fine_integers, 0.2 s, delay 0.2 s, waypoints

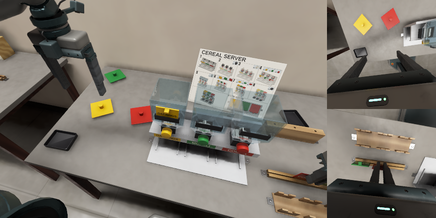R 428 -437 71, 5 0 -100, -1 100 0, 12. L 433 349 318, 0 0 -100, 1 -100 0, 114. Base. Camera 130 19 636, 64 16 -75, 24 -97 0
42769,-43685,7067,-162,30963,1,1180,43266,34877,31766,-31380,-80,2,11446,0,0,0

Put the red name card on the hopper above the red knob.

40386,-38182,15887,-178,30981,12,0,43326,34891,31792,-31387,-80,-4,11446,-33,-9,-5
